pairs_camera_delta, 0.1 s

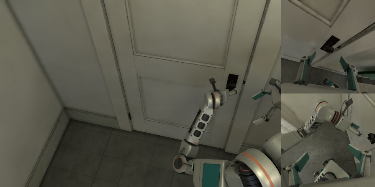R 536 81 1515, -59 45 67, 20 -72 66, 144. L 469 -15 1764, 48 -19 85, 87 -4 -50, 96. Camera 2471, -9 -56 -82

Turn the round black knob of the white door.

R: position x=+0 y=+0 z=+0 | L: position x=+8 y=-7 z=+9 rotation rx=-0.1 ry=+0.1 rz=-0.3
